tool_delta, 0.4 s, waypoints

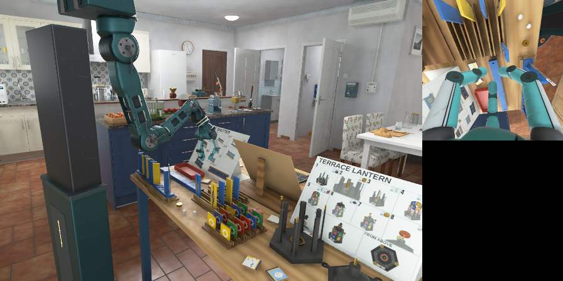R -21 374 1139, -1 100 0, -100 -1 8, 26, tips 0 -21 153, 18 11 152, -19 11 153. Base. Camera 589, 0 25 97, 100 -2 0

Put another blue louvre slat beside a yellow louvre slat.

R540354515501499537501t500501500i500499500m501500500 B500500500
